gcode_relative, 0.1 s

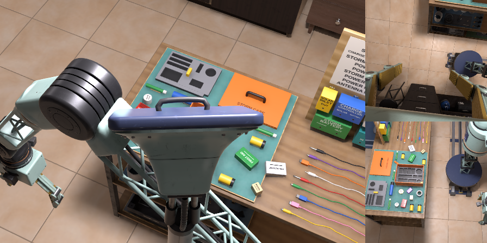R 71 751 1108, 0 0 -100, 0 -100 0, 159. Base. Camera -380 76 2612, 50 20 -84, 43 -90 4

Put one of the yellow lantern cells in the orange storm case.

G91 G1 X0.5 Y-0.2 Z0.2 A0.0 B0.0 C0.0 S156.9
